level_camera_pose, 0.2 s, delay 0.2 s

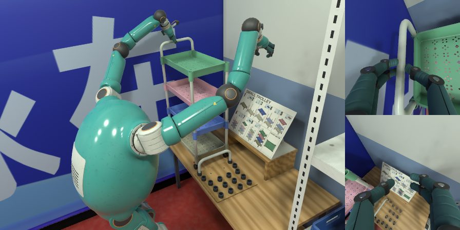R 401 344 1173, 44 66 61, 85 -8 -52, 32, tips 0 -25 145, 12 24 146, -12 24 147. L -20 342 1646, 29 75 60, 37 49 -79, 10, tips 0 12 143, 12 -15 145, -12 -15 146. Base. Camera 1660, -5 48 88, 99 10 0
R600586543544566561585492448032t500500500i500500500m500500500 L495586661529575560537549421010t500500500i500500500m500500500 B500500500

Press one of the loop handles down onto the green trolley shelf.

R601586544544566561585492448032i500499500 L495592665526577559536548420000t500466476i500531485m500532483
